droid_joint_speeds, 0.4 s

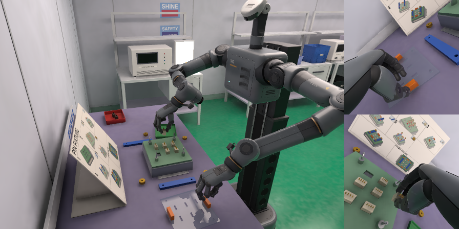R joints 61 34 -75 111 26 -91 94, 547 25 977, 5 -2 -100, 99 -11 5, 11, tips 17 33 123, 25 60 125, 6 61 124, -13 42 57. L joints -8 88 -28 114 28 -24 59, 514 410 902, 13 -1 -99, -99 6 -13, 24, tips 17 -27 124, 25 -67 124, 6 -67 124, -13 -41 66. Torso joints 710. Camera 862 953 1521, -32 -84 -43, -93 36 0

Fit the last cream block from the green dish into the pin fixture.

[0.26, -0.61, -0.07, -0.88, 0.09, 0.27, -0.12, 1.00, 0.000, 0.000, 0.000, 0.000, 0.000, 0.000, 0.000, 0.000, 0.000, 0.000, 0.000, 0.000, -0.01, 0.00, 0.01, 0.00, -0.01, 0.00, 0.00, 0.75, 0.000, 0.000, 0.000, 0.000, 0.000, 0.000, 0.000, 0.000, 0.000, 0.000, 0.000, 0.000, 0.001]
